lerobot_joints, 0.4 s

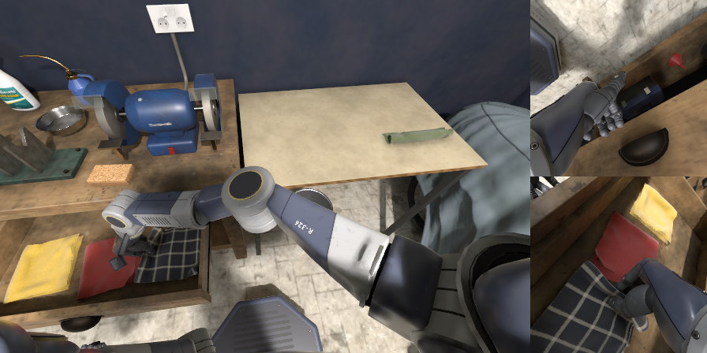R joints -46 73 -96 25 96 -52 -23, 350 313 756, 0 -28 -96, -1 96 -28, 0, tips 16 35 125, 20 51 126, 4 49 126, -12 47 122, -28 59 109. L joints 79 -12 35 86 56 -97 67, 157 435 714, 100 9 0, -1 0 100, 0, tips 64 -96 80, 20 -33 103, 5 -36 101, -8 -31 95, -22 -29 72. Torso joints 548. Base. Head -8 53. Camera 105 -8 1400, 59 -8 -80, -14 -99 0
{"right_j1.pos": -45.9, "right_j2.pos": 72.6, "right_j3.pos": -95.8, "right_j4.pos": 24.7, "right_j5.pos": 96.0, "right_j6.pos": -52.1, "right_j7.pos": -22.7, "right_grip.pos": 0, "right_thumb_x.pos": 15.9, "right_thumb_y.pos": 35.2, "right_thumb_z.pos": 124.7, "right_index_x.pos": 20.1, "right_index_y.pos": 50.9, "right_index_z.pos": 125.8, "right_middle_x.pos": 4.2, "right_middle_y.pos": 48.8, "right_middle_z.pos": 126.4, "right_ring_x.pos": -12.5, "right_ring_y.pos": 47.0, "right_ring_z.pos": 121.5, "right_little_x.pos": -27.8, "right_little_y.pos": 58.5, "right_little_z.pos": 108.6, "left_j1.pos": 79.3, "left_j2.pos": -12.0, "left_j3.pos": 35.3, "left_j4.pos": 86.2, "left_j5.pos": 56.5, "left_j6.pos": -97.5, "left_j7.pos": 66.9, "left_grip.pos": 0, "left_thumb_x.pos": 64.4, "left_thumb_y.pos": -95.6, "left_thumb_z.pos": 79.9, "left_index_x.pos": 19.7, "left_index_y.pos": -33.4, "left_index_z.pos": 102.9, "left_middle_x.pos": 5.4, "left_middle_y.pos": -35.5, "left_middle_z.pos": 100.6, "left_ring_x.pos": -8.4, "left_ring_y.pos": -30.7, "left_ring_z.pos": 95.1, "left_little_x.pos": -22.1, "left_little_y.pos": -29.1, "left_little_z.pos": 72.4, "t1.pos": 547.7, "forward.pos": 0.0, "left.pos": 0.0, "turn_left.pos": 0.0, "pan.pos": -8.0, "tilt.pos": 53.1}

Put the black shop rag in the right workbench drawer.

{"right_j1.pos": -49.6, "right_j2.pos": 71.4, "right_j3.pos": -93.9, "right_j4.pos": 18.2, "right_j5.pos": 97.3, "right_j6.pos": -51.8, "right_j7.pos": -26.5, "right_grip.pos": 0, "right_thumb_x.pos": 17.8, "right_thumb_y.pos": 58.8, "right_thumb_z.pos": 115.3, "right_index_x.pos": 19.5, "right_index_y.pos": 36.4, "right_index_z.pos": 119.6, "right_middle_x.pos": 4.6, "right_middle_y.pos": 40.0, "right_middle_z.pos": 122.1, "right_ring_x.pos": -12.5, "right_ring_y.pos": 47.0, "right_ring_z.pos": 121.5, "right_little_x.pos": -27.2, "right_little_y.pos": 59.2, "right_little_z.pos": 109.0, "left_j1.pos": 79.3, "left_j2.pos": -12.0, "left_j3.pos": 35.3, "left_j4.pos": 86.2, "left_j5.pos": 56.5, "left_j6.pos": -97.5, "left_j7.pos": 66.9, "left_grip.pos": 0, "left_thumb_x.pos": 64.5, "left_thumb_y.pos": -95.5, "left_thumb_z.pos": 79.9, "left_index_x.pos": 19.6, "left_index_y.pos": -33.3, "left_index_z.pos": 102.9, "left_middle_x.pos": 5.4, "left_middle_y.pos": -35.4, "left_middle_z.pos": 100.5, "left_ring_x.pos": -8.4, "left_ring_y.pos": -30.6, "left_ring_z.pos": 95.0, "left_little_x.pos": -22.2, "left_little_y.pos": -29.1, "left_little_z.pos": 72.5, "t1.pos": 547.7, "forward.pos": 0.0, "left.pos": 0.0, "turn_left.pos": 0.0, "pan.pos": -8.0, "tilt.pos": 53.1}
